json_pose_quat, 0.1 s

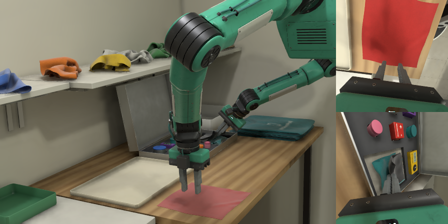R 542 -304 49, 68 3 -74, 74 2 68, 3. L 331 365 70, 0 -7 -100, -100 3 0, 34. Base. Camera -279 1518 585, 50 -84 -21, -87 -50 -4
{"right": {"position": [0.542, -0.304, 0.049], "rotation": [0.250, 0.651, 0.667, 0.263], "gripper": 0.003}, "left": {"position": [0.331, 0.365, 0.070], "rotation": [0.024, 0.697, -0.716, 0.025], "gripper": 0.034}, "base": [0.000, 0.000, 0.000]}

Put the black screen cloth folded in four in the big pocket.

{"right": {"position": [0.540, -0.304, 0.047], "rotation": [0.253, 0.649, 0.666, 0.267], "gripper": 0.000}}
